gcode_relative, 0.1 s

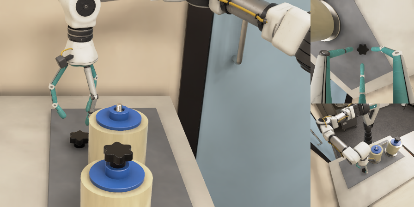R 582 -382 926, 0 0 -100, 46 -89 0, 68, tips 0 -40 199, 35 20 200, -35 20 200. Base. Camera 604 780 1524, -16 -89 -43, -99 15 7

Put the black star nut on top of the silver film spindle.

G91 G1 X0.1 Y0.0 Z-2.6 A0.0 B0.0 C0.0 S68.0
